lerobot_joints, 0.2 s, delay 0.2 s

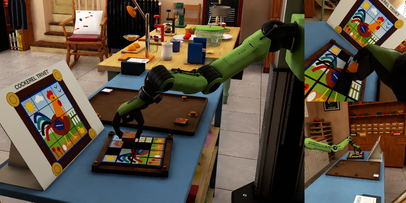R joints 47 46 55 -89 54, 530 -650 67, 0 0 -100, 9 -100 0, 40, tips 15 19 124, 24 73 125, 6 73 125, -10 43 56. Torso joints 587. Base. Camera 1549 -373 605, -91 -18 -37, -19 98 1
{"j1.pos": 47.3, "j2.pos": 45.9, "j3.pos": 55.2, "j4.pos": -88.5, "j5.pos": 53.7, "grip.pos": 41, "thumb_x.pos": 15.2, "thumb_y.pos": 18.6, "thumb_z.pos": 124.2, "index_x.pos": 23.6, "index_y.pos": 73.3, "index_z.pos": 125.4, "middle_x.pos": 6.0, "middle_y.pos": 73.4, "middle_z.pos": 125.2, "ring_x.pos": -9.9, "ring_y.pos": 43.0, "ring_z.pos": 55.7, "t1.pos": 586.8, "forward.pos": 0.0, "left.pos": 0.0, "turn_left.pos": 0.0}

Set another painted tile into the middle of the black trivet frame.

{"j1.pos": 45.3, "j2.pos": 45.6, "j3.pos": 55.7, "j4.pos": -87.1, "j5.pos": 55.2, "grip.pos": 26, "thumb_x.pos": 16.2, "thumb_y.pos": 30.6, "thumb_z.pos": 122.2, "index_x.pos": 22.8, "index_y.pos": 67.4, "index_z.pos": 124.5, "middle_x.pos": 6.0, "middle_y.pos": 68.2, "middle_z.pos": 124.0, "ring_x.pos": -9.9, "ring_y.pos": 43.1, "ring_z.pos": 55.7, "t1.pos": 586.8, "forward.pos": 0.0, "left.pos": 0.0, "turn_left.pos": 0.0}
